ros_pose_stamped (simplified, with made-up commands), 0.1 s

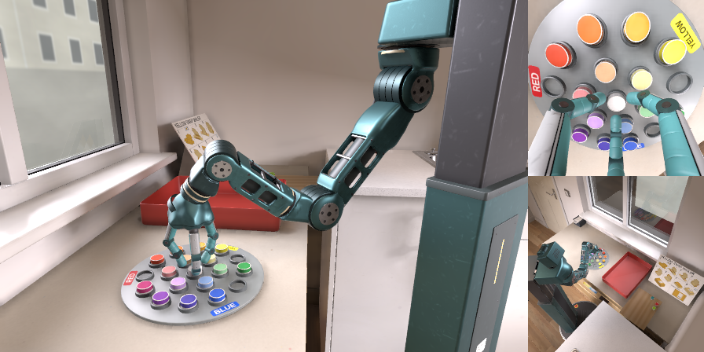R 225 488 859, 0 0 -100, -73 -68 0, 37, tips 0 -27 153, 24 14 153, -24 14 153. Base. Camera -394 735 1239, 79 -55 -27, -58 -82 -1
pose: {position: {x: 0.2253, y: 0.4877, z: 0.8593}, orientation: {x: -0.916, y: 0.401, z: -0.002, w: 0.002}}
gripper: {position: 0.0373}
thumb: {thumb_x: 0.0000, thumb_y: -0.0266, thumb_z: 0.1526}
index: {index_x: 0.0235, index_y: 0.0136, index_z: 0.1525}
middle: {middle_x: -0.0235, middle_y: 0.0136, middle_z: 0.1526}
base: {forward: 0.0000, left: 0.0000, turn_left: 0.000}

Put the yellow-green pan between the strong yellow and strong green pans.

pose: {position: {x: 0.2372, y: 0.4767, z: 0.8820}, orientation: {x: -0.912, y: 0.409, z: -0.002, w: 0.001}}
gripper: {position: 0.0369}
thumb: {thumb_x: 0.0000, thumb_y: -0.0258, thumb_z: 0.1525}
index: {index_x: 0.0228, index_y: 0.0132, index_z: 0.1524}
middle: {middle_x: -0.0232, middle_y: 0.0133, middle_z: 0.1523}
